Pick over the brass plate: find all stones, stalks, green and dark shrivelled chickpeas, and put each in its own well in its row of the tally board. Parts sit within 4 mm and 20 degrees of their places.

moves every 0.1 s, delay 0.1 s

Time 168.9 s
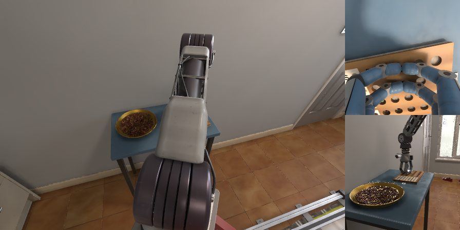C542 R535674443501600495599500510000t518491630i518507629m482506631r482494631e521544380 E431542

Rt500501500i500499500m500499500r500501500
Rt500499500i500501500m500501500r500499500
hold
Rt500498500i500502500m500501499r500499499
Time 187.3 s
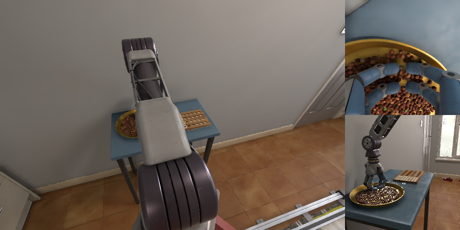C542 R455677440499600495598500483009t518488631i518513631m482512631r482488630e473547379 E431542

R500501499
R500502499
R499502500
hold
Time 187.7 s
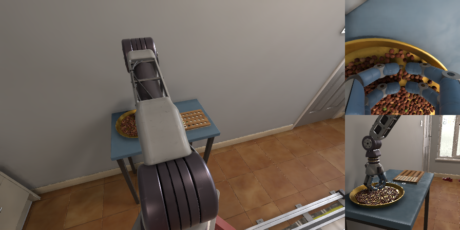C542 R455677440499600495598500483009t518488630i518512630m482512631r482488631e473547379 E431542

Rt500504500i500496500m500496500r500504500
Rt500505500i500495500m500495500r500505500
Rm500495500r500505500
Rt500504501m500495500r500505501
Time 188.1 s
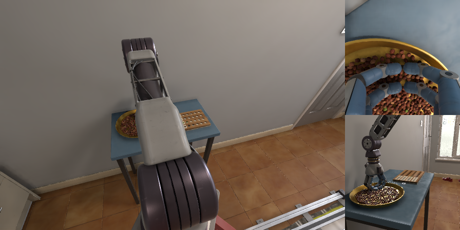C542 R455677440499600495598500483002t518492630i518509630m482508631r482492630e473547379 E431542

R500502500t500499500i500501500m500495500r500505500
Rm500494499r500505500
Rm500494499r500506499
Rt500501499i500499500m500497497r500503498
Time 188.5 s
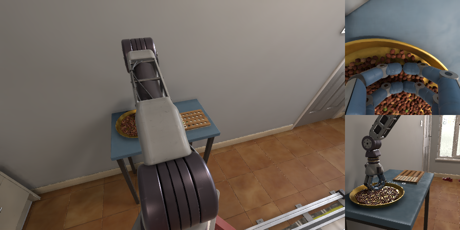C542 R455677440499600495598500483002t518492630i518509630m482506632r482494632e473547379 E431542

Rt500503499i500497499m500495496r500504497
hold
hold
R500500500
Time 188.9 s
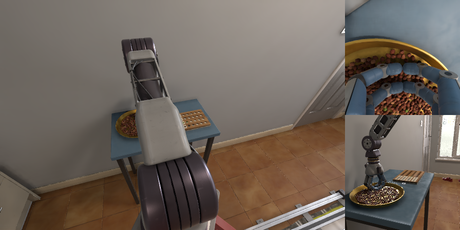C542 R454677440499600495598500483000t518492630i518508629m482506631r482494631e473547379 E431542

R500498500
R500497500
R500496500
R500493500
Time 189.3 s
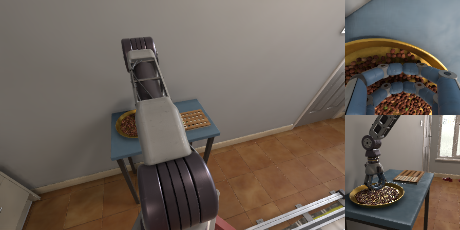C542 R454676440499600495598500483000t518494630i518507629m482506631r482494631e473547379 E431542

R500490500
R500488500
R500489500
R500493499
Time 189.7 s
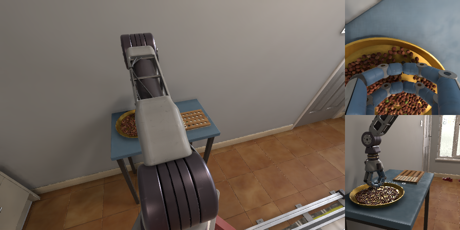C542 R454672440499600495598500483000t518494630i518507629m482506631r482494631e473544378 E431542

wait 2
Rm500496498
Rr500503498
R501501500t500500499m500498498r500501498
R502502499t500498500i500501501m500502499r500497499
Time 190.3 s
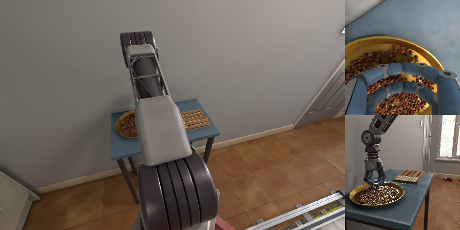C542 R455671440499600495598500483000t518494630i518507629m482506631r482494631e473542377 E431542

Rt500497501i500502501m500505499r500495500
hold
Ri500502501
Rt500499500r500499500
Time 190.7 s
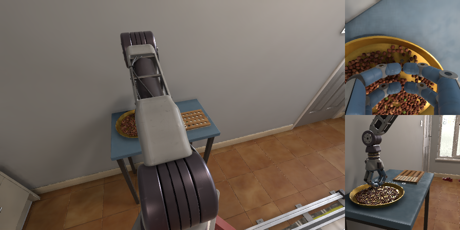C542 R455671440499600495598500483002t518491630i518509630m482510630r482490631e473542377 E431542

R500500500501501499500t500502500i500499500m500499500r500501500
R499503500503507499500t500505500i500495500m500495500r500505500
R498505500504514499500
R498506501505517499500i500496500m500495500r500505500
